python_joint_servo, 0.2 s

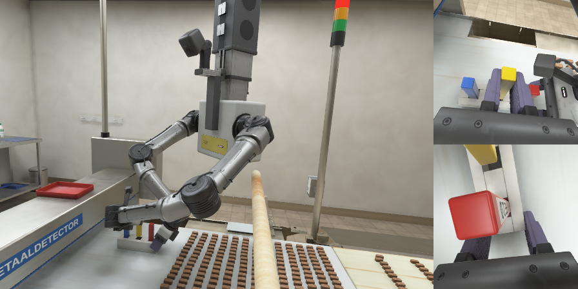R joints 66 -4 -126 90 -130 87 -21, 365 23 935, 35 -36 -87, -72 -70 0, 50. L joints 60 18 -92 70 133 -71 -103, 432 -29 1047, -64 -63 -44, -70 72 0, 17. Torso joints 571. Base. Camera 734 884 1515, -59 -79 -16, -80 59 6
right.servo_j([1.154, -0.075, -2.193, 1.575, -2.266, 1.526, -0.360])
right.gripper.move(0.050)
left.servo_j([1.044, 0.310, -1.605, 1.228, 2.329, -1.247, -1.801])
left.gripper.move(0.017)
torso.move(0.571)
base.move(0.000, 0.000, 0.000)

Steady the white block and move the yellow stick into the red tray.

right.servo_j([1.151, -0.076, -2.194, 1.570, -2.268, 1.524, -0.361])
right.gripper.move(0.040)
left.servo_j([1.112, 0.346, -1.593, 1.335, 2.337, -1.243, -1.726])
left.gripper.move(0.000)
torso.move(0.573)
